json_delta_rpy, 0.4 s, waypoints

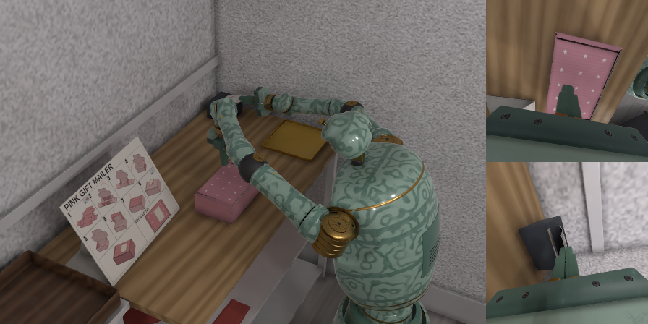R 833 -504 905, 99 -2 -16, 16 0 99, 0. L 642 -23 946, 0 -1 -100, -100 1 0, 0. Base. Camera -323 1626 2276, 39 -72 -57, -88 -48 1

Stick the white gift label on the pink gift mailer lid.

{"right": {"position": {"x": -75.0, "y": 130.7, "z": 32.9}, "rotation": {"roll": 0.0, "pitch": 0.4, "yaw": 0.2}}, "left": {"position": {"x": -0.1, "y": 0.1, "z": -0.1}}, "base": {"forward": 0.0, "left": 0.1, "turn_left": 0.0}}
